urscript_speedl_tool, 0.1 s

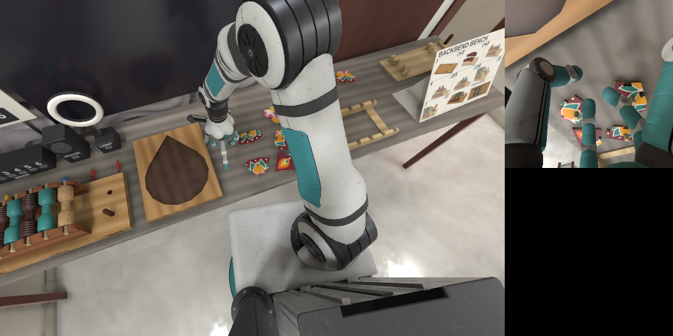R -113 739 469, -2 100 -1, 88 2 48, 35, tips 0 -26 146, 113 -36 129, 15 20 147, -15 21 146, -113 -37 129. Base. Camera 844, 0 90 43, 100 0 0

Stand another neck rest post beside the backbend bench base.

speedl(in_tool([0.013, 0.155, 0.002, -0.03, 0.00, -0.04]), a=5)
rq_move(197)
set_thumb([0.000, 0.000, 0.000])
set_index([0.000, 0.000, 0.000])
set_middle([0.000, 0.000, 0.000])
set_ring([0.000, 0.000, 0.000])
set_little([0.000, 0.000, 0.000])
set_base([0.000, 0.000, 0.00])
